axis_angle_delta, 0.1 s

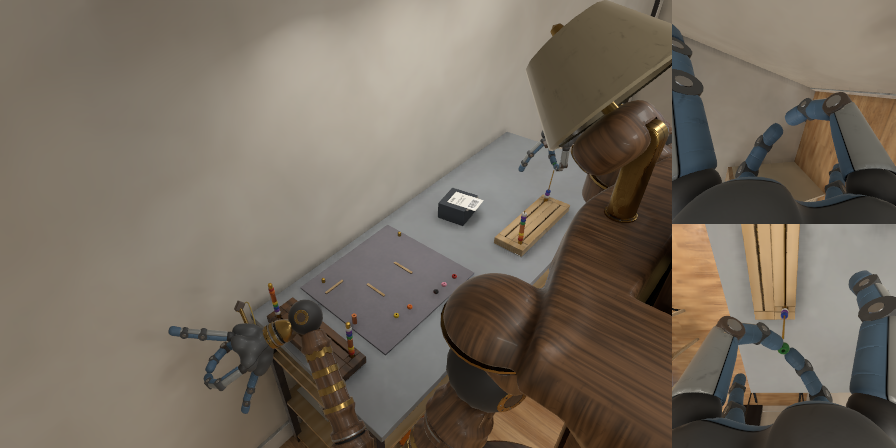R 464 -865 1030, 0 0 -100, 69 -72 0, 12, tips 0 -16 162, 116 0 176, 0 16 162, -116 0 177. L 646 508 1066, 43 83 -36, 79 -54 -28, 12, tips 0 16 163, 144 0 159, 0 -16 163, -143 0 160. Base. Camera -98 653 2023, 60 -49 -63, -69 -72 -10

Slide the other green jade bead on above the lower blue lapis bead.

right position: -0.1 0.1 -1.7; rotation: 0.00 -0.98 -0.17 0.2; gripper: 0.0; thumb: 0.0 0.4 -0.3; index: 0.0 0.0 0.0; middle: 0.0 -0.7 -0.4; ring: 0.0 0.0 0.0
left position: 0.0 0.0 0.0; thumb: 0.0 0.0 0.0; index: 0.2 0.0 -0.2; middle: 0.0 0.0 -0.1; ring: -0.4 0.0 -0.4
base: 0.0 0.0 0.0
